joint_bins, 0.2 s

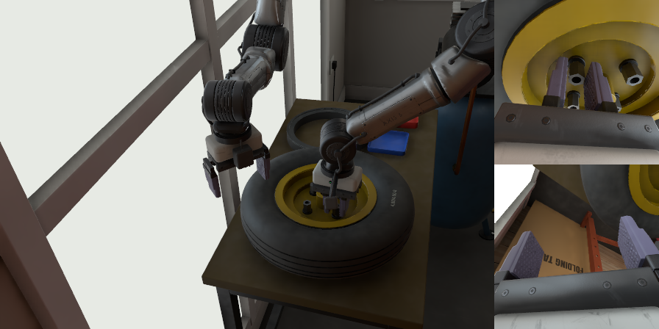R joints 20 4 -7 83 6 -103 -38, 522 -220 264, 0 0 -100, -70 71 0, 94. L joints 50 -1 -113 60 59 -55 -107, 391 -52 114, 0 0 -100, -11 -99 0, 24. Torso joints 658. Camera 1198 94 837, -74 -32 -59, -33 94 -10

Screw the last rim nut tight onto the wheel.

128 128 128 128 128 128 128 254 122 131 140 129 118 122 215 64 128
